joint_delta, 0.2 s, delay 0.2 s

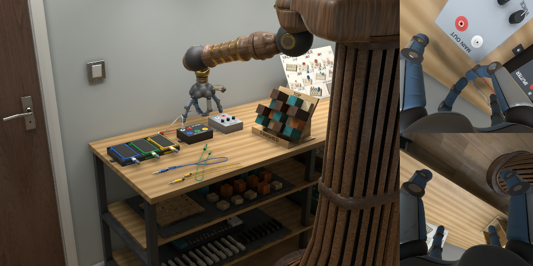R joints 101 83 -89 134 86 -96 -57, 411 -497 283, 0 0 -100, 0 100 0, 195, tips 0 -110 179, 109 0 179, 0 109 179, -109 0 179. L joints 35 73 -99 63 79 -74 43, 818 286 45, 0 -1 -100, -98 -21 0, 2, tips 0 11 164, 116 0 177, -1 -11 162, -116 0 177. Torso joints 405. Base. Camera -1331 1165 938, 85 -34 -39, -38 -93 -1

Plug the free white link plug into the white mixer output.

Rt500500500i500500500m500500500r500500500 L506485484476498524455498t501495496i500500500m500505497r499500500 B500500500
